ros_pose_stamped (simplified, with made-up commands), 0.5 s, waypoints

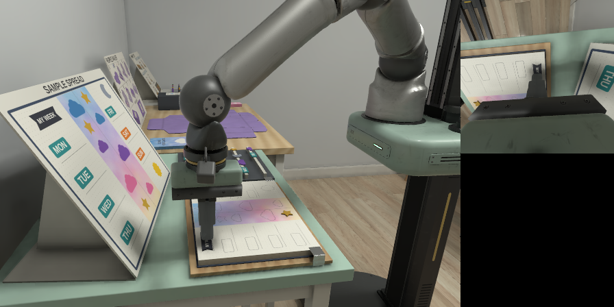R 581 359 43, 0 0 -100, 100 4 0, 0. Base. Camera 602 855 356, -11 -94 -33, -99 12 1
pose: {position: {x: 0.5806, y: 0.3590, z: 0.0425}, orientation: {x: 0.691, y: 0.723, z: 0.001, w: 0.000}}
gripper: {position: 0.0000}
base: {forward: 0.0000, left: 0.0000, turn_left: 0.000}

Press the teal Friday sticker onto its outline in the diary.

pose: {position: {x: 0.5107, y: 0.1717, z: 0.0614}, orientation: {x: 0.691, y: 0.723, z: 0.001, w: 0.000}}
gripper: {position: 0.0250}
